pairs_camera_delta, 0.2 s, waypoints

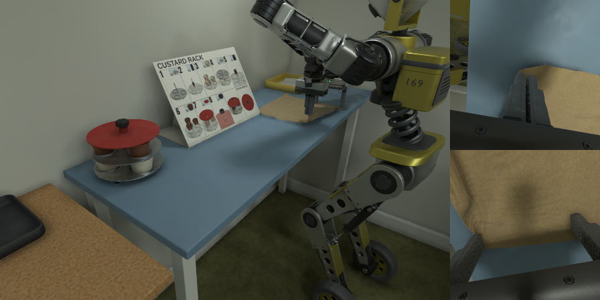R 477 -216 1375, 3 90 44, -79 -25 56, 108. L 323 -150 1157, 1 89 46, -79 -28 55, 2. Base. Camera 463, 0 -89 -46

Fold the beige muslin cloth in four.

R: position x=+3 y=+3 z=-1 rotation rx=-0.4 ry=+0.3 rz=-0.5 grip=-1 | L: position x=+0 y=+0 z=+0 grip=+3 | base forward=+0 left=+0 turn_left=+0.0
